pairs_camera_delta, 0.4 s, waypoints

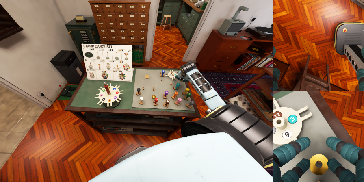R 380 -109 756, 32 11 94, 83 44 -34, 21, tips 19 -18 131, 19 18 131, -19 21 132, -19 -20 132. L -509 179 144, 0 61 79, 90 -34 27, 112, tips 19 66 131, 19 -66 131, -19 -66 131, -19 66 131. Base. Head -26 52. Camera 622, 0 -61 -79

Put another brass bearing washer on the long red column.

R: position x=-115 y=-8 z=-57 rotation rx=+0.1 ry=-10.8 rz=-13.5 grip=-1 thumb thumb_x=+0 thumb_y=+0 thumb_z=+0 index index_x=+0 index_y=+0 index_z=+0 middle middle_x=+0 middle_y=-7 middle_z=-2 ring ring_x=+0 ring_y=+6 ring_z=-2 | L: position x=+0 y=+0 z=+0 rotation rx=+0.3 ry=-0.1 rz=-0.2 | base forward=+0 left=+0 turn_left=+0.0
